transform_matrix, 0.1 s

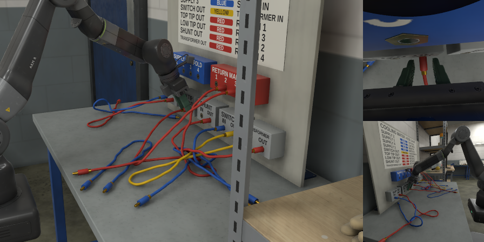R 707 96 88, 45 0 -89, 0 -100 0, 34. Base. Camera 60 -1128 498, 44 84 -31, 89 -46 1
matrix: 0.894 -0.005 0.449 0.707 -0.003 -1.000 -0.004 0.096 0.449 0.002 -0.894 0.088; gripper: 0.034
base: 0.000 0.000 0.000

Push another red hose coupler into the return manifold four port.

matrix: 0.894 0.000 0.449 0.705 -0.001 -1.000 0.001 0.096 0.449 -0.002 -0.894 0.093
